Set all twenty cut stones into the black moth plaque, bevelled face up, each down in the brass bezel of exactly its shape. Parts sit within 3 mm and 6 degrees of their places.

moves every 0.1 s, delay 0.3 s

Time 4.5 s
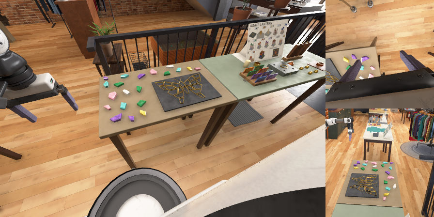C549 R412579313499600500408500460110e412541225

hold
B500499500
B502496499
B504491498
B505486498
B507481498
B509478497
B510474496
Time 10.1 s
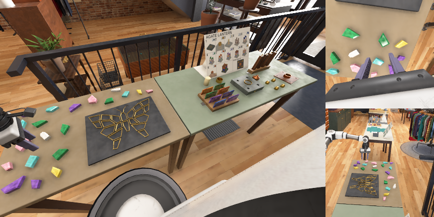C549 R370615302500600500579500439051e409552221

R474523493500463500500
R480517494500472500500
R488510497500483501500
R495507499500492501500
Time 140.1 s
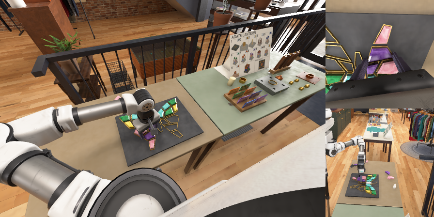C549 R482636327500600500422500437070e408564277

hold
hold
hold
R500491500
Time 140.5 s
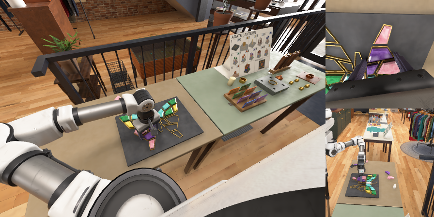C549 R482636327500600500422500437077e408564277

R499482499
R493484496
R484492492500500500468
R469495483e489501457
R456494475e488502438
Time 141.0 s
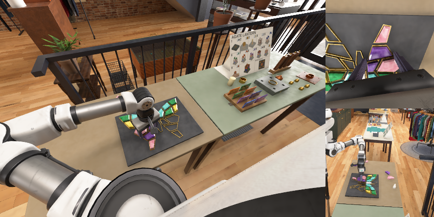C549 R482631327500600500422500437077e408561275

R449495469
R449498466
R450500465
R451500463
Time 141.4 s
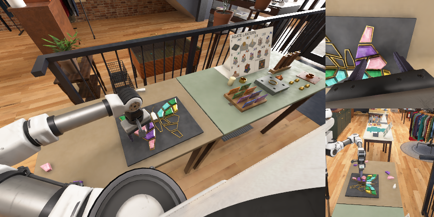C549 R467629319500600500422500437068e403561250

R452500461
R453500459
R455501458
R457502456
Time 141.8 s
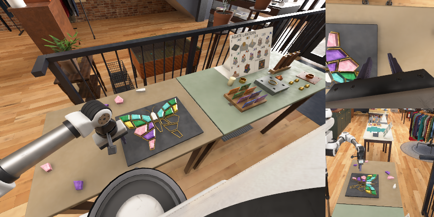C549 R446629303500600500422500437045e408563218

R459504456
R463506458500501500500e533509456
R473507468
R484506480
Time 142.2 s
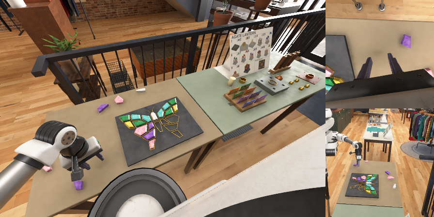C549 R427629284500600500422500437045e422564192

R493506491
R498506497
hold
hold
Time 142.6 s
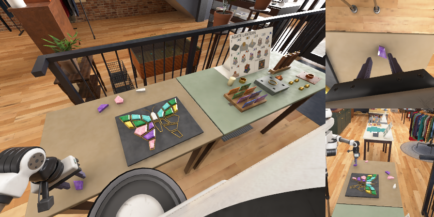C549 R417632272500600500422500438045e430567183

hold
R501506500500499500500
R501511500
R501513500
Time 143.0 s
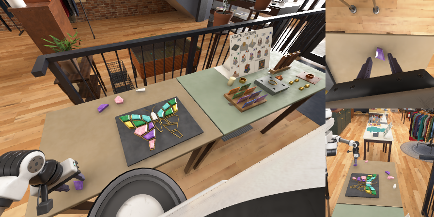C549 R417633272500600500422500438045e430567183

R500511500
R500506500
hold
hold
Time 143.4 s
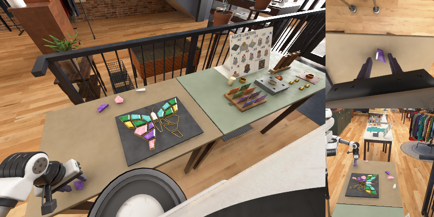C549 R417637272500600500422500437045e429570183

R500500500500500500469
hold
hold
hold
hold
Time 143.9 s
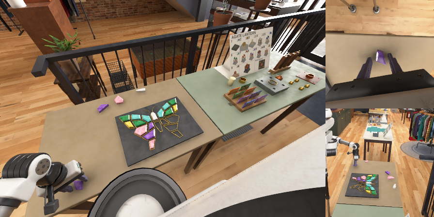C549 R417638272500600500422500437045e429570183

hold
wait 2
R500492500
R501483501500499500500
R504479505500494500500
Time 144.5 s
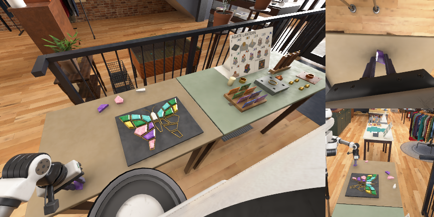C549 R417638272500600500422500437025e429570183

R509479511500488500500
R518484521500476500500
R526489530499466500500
R531495536499461500500
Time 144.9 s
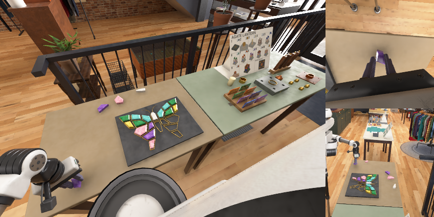C549 R419630274500600500428500430025e428565185

R533499537500458500500
R534500536500457500500
R535500535500457500500
R535500534501458500500
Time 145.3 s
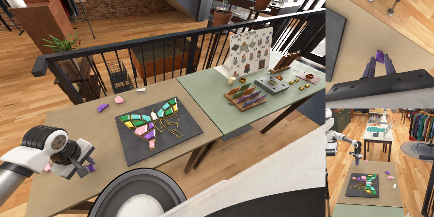C549 R431628289499600499475499403025e417560200

R535500534501458500500
R536499534500457499500
R537500533500457499500
R537500532500457500500
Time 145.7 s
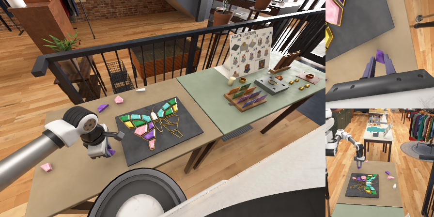C549 R446628303499600500536500407025e408555223

R538500531500457500500e500492560
R539500531500457500500e504493560
R539500531500458500500
R539499530501458501500
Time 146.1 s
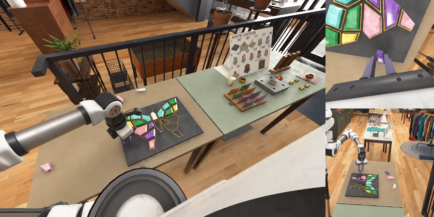C549 R462628317500600499584499447025e406550250

R540500529501457501500e516495555
R541500528500457500500e516510554
R540500528500458500500e518511551
R540501526500459500500e525500548
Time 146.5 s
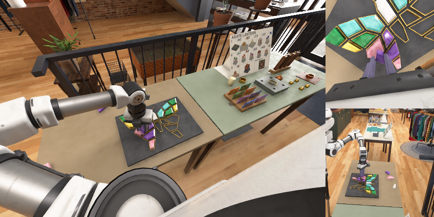C549 R479628330500600500600500506025e411547275

R538502524501461500500e527495542
R528502517501471500500
R517502511500482500500
R508505505500491500500
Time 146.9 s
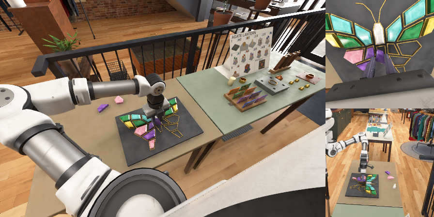C549 R496628342500600500579500561025e421548296

R503507501
R500507500
R499505500
hold
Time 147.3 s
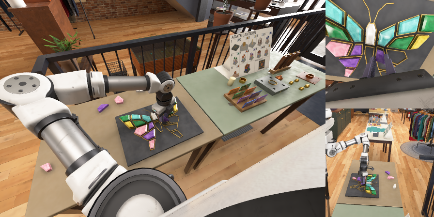C549 R501630345500600500567500574025e425549301

hold
hold
R500504499
R501508499500501500500
R501511499
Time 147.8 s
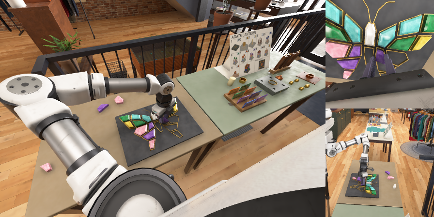C549 R501631345500600500567500574025e425549302

R500511500
R500507500
hold
hold
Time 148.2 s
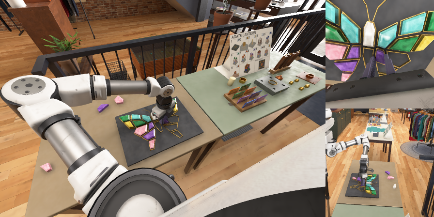C549 R501635344500600500568500573025e425551303

R500503500500500500510
R500503500500500500507
hold
hold
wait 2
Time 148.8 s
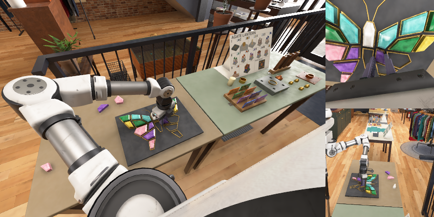C549 R501636344500600500568500573032e425551303

hold
R500500500
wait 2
R500490500
R499482501
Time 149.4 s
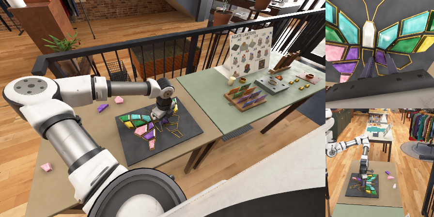C549 R501636344500600500568500573032e425551303

R493485504500502500500
R485492509500505500540
R471495518500510500540
R459494526500514500540
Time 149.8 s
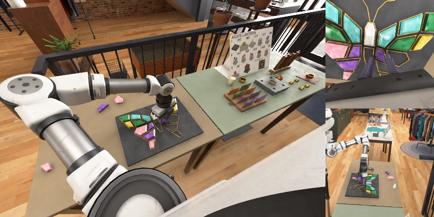C549 R500631345500600501569500572032e425549301

R451496530500517500534
R449499531500517500500
R449501531500517500500
R449500531500518500500
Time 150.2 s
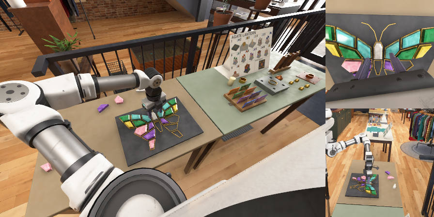C549 R484629355500600500581500558069e420551295

R448500531500518500500
R448501531500518500500
R449501531501518501500
R450502531501517501500
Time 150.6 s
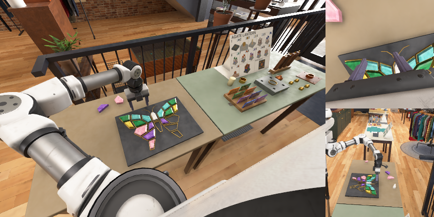C549 R462629368501600500594500535075e416556292

R451504531501517500500
R454506529500516500500
R465506522500512501500
R479505514501508501500
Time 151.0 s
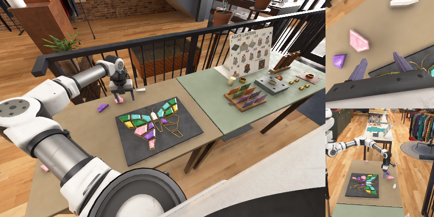C549 R440630381501600500599499511075e417561295

R491505507
R497505502
hold
hold
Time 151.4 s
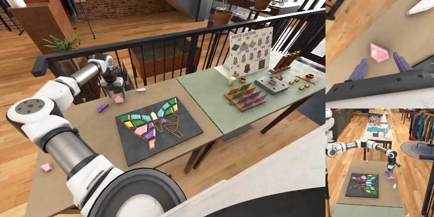C549 R429632387501600500600499498075e419565298

hold
R501507498500499500500
R502514497500498500500
R501515498
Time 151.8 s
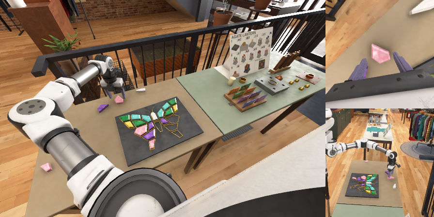C549 R429633388500600500600500498075e419565298

R500511499
R500506500
hold
hold
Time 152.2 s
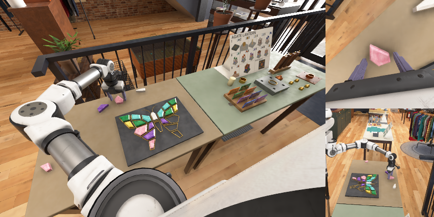C549 R430638387500600500600500500075e418567298

R500500500500500500469
hold
hold
hold
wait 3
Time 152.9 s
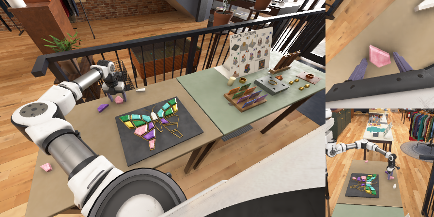C549 R430639387500600500600500500070e418568298

hold
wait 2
R500491500
R501483499
R508477496500497500500
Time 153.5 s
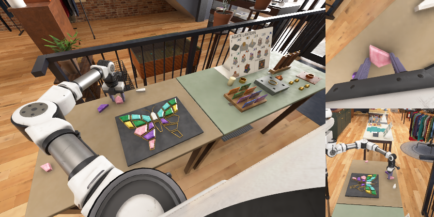C549 R430639387500600500600500500055e418568298

R518477492500493500500
R535482486500487500500
R549489479500481500500
R558494475499478500500
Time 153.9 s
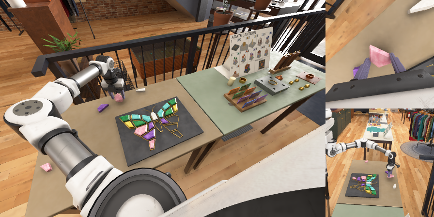C549 R433630385500600500600500504055e418562296

R560498473499476499500
R561499473500476499500e504492503
R561500473500476500500
R562500474500477500500
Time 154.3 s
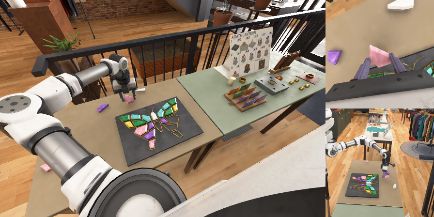C549 R456627375500600500594500535055e418556295

R562500473499477499500
R561500473499476499500
R561500474500476500500
R559501474500477500500
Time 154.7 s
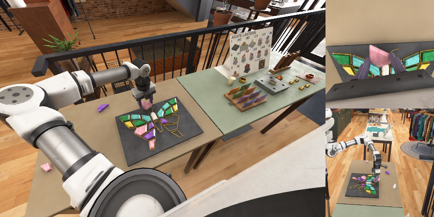C549 R482628364500600500577500564055e422552299

R555501476500479500500
R541501482500484499500
R526502489500489499500
R511505495
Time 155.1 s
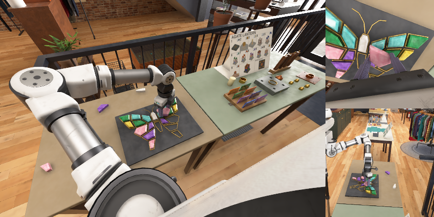C549 R507628353499600500551500586055e432547309

R504507498
R501506500
R500504500
R499502500
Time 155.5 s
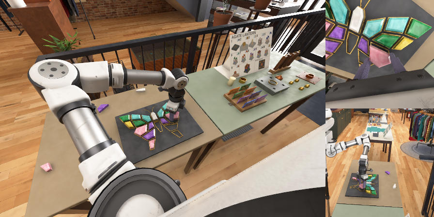C549 R514630350500600500542500591055e436547312

R499501500
hold
hold
R500504500
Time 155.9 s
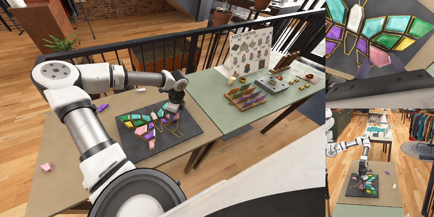C549 R514631350500600500543499590055e436547312

R500509500
R500512500500499500500
R500511500
R500506500
hold
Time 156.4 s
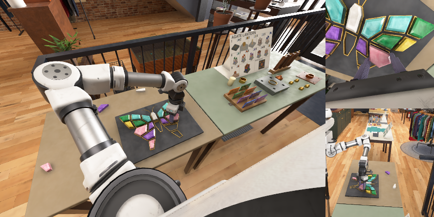C549 R514634350500600500542500591055e436549313

hold
R500502500500500500510
R500502500500500500506
hold
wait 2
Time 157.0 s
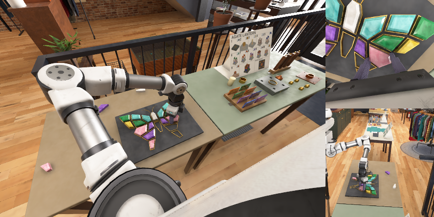C549 R514636350500600500542500591055e437550314

hold
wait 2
R500490500
R499482501
R492484502500501500500
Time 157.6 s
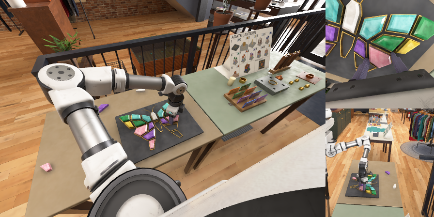C549 R514636350500600500542500591061e436550314

R480491505500503500523
R462494509500505500500
R446494513500507500500
R437496515500508500500
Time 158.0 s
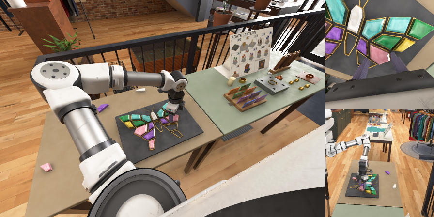C549 R512631351500600500543499590061e434547310

R434498516500509500500
R434500516500509500500e476510470
R434500516500509500500e479512473
R434501516500509501500
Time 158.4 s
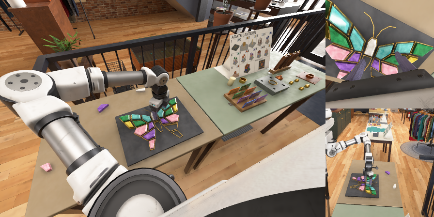C549 R489629356500600500552499585084e422548296

R433500516500509501500
R434500516500509500500
R433500516500508500500
R434502516500508501500
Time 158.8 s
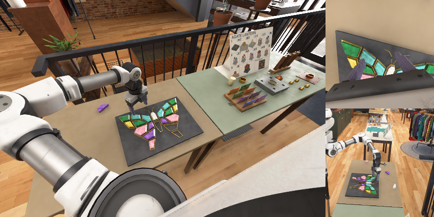C549 R460629363500600500563500578084e414553286

R435502516500509501500
R436504515501509501500
R440506514501508501500
R455506511500506501500
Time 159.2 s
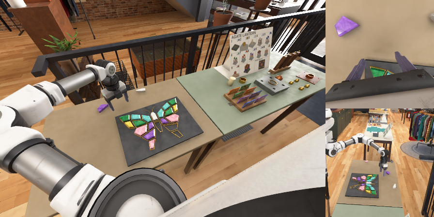C549 R432629369501600499572500569084e412557283

R472505508500504501500
R488505504
R497506501
hold
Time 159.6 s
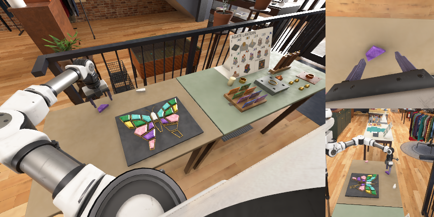C549 R410631374501600500579500561084e412562286

hold
R500500501
hold
R500501500
